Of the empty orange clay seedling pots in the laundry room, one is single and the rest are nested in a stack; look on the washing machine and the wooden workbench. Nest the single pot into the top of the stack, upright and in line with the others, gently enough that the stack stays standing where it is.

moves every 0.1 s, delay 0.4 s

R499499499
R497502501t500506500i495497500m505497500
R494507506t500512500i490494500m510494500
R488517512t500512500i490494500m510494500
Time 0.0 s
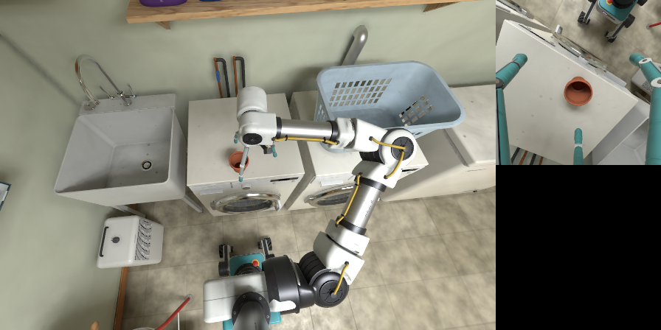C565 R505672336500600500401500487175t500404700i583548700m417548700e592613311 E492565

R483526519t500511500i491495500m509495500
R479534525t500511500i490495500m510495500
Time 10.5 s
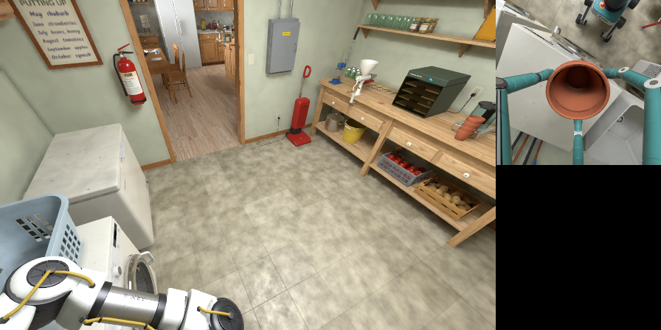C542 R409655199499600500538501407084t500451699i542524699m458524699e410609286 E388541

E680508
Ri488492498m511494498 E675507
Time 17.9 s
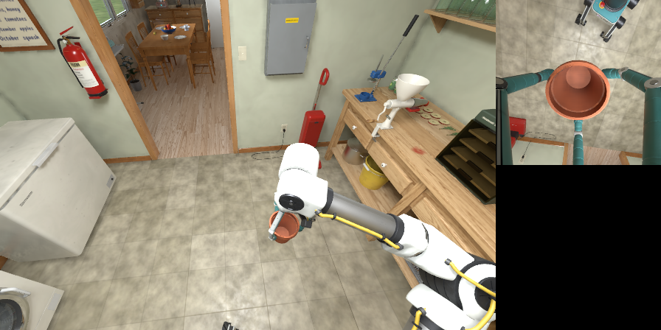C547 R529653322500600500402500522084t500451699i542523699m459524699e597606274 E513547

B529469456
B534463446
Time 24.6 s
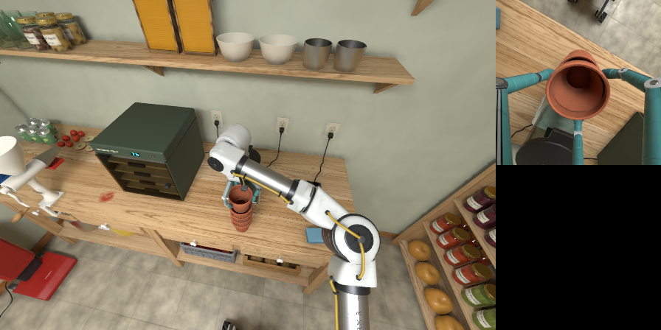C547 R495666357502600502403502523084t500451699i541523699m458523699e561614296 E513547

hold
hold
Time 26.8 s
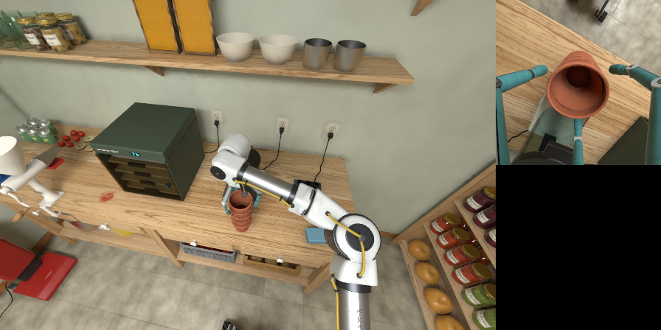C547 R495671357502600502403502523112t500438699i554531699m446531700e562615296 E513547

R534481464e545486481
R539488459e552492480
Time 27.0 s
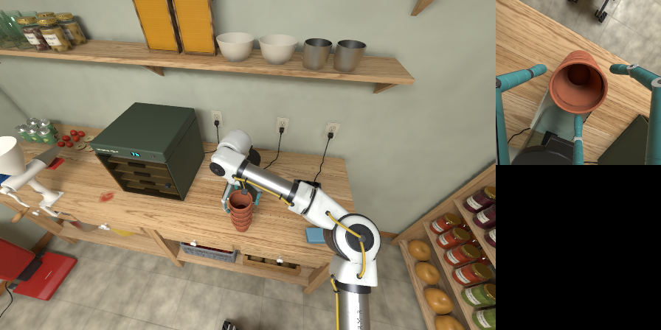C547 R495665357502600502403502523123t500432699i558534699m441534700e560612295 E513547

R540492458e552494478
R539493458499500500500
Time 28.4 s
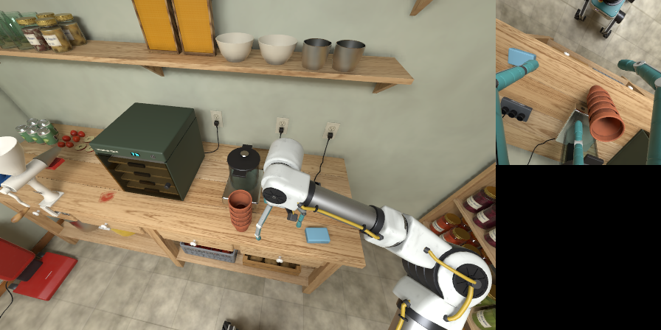C547 R524652326502600502403501523142t500422699i567538700m434538700e595605277 E513547

hold
hold
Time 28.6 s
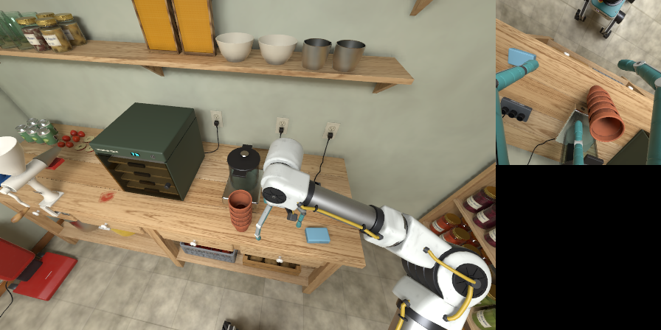C547 R524652326502600502403502523142t500422699i567538700m434538700e595605277 E513547

hold
hold
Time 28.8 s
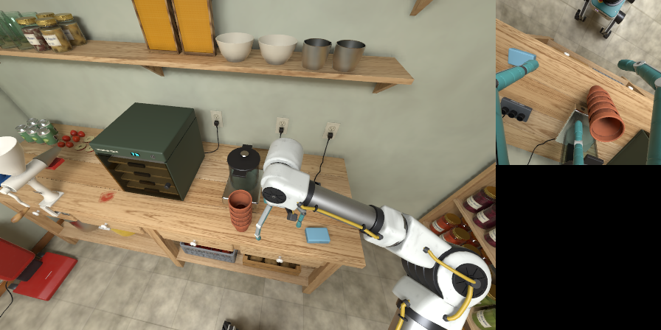C547 R524652326502600502403502523142t500422699i567538700m434538700e595605277 E513547

hold
hold
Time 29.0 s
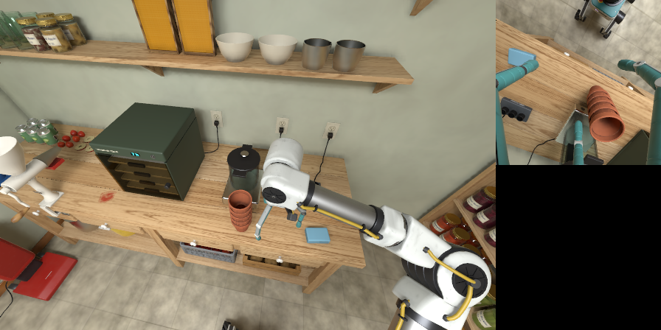C547 R524652326502600502403502523142t500422699i567538700m434538700e595605277 E513547

hold
hold
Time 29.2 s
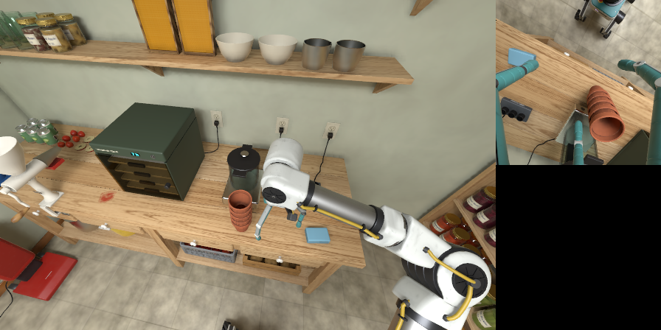C547 R524652326502600502403502523142t500422699i567538700m434538700e595605277 E513547

done
